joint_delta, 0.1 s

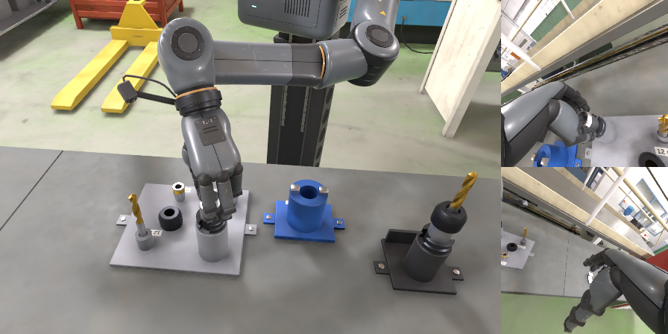R joints 61 72 -21 99 -108 95 -148, 561 -231 343, 0 0 -100, 100 0 0, 96, tips 17 -13 122, 29 106 124, 6 107 125, -18 107 121. L joints 65 30 -51 70 29 -103 95, 719 178 130, 0 0 -100, -56 -83 0, 32, tips 17 -21 124, 26 -69 125, 6 -70 125, -13 -40 67. Torso joints 672. Base. Camera 1011 411 519, -66 -37 -65, -50 87 2

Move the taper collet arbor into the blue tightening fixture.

L498499499498499503501491t500495500i499506500m500505500r500500499 B500500500
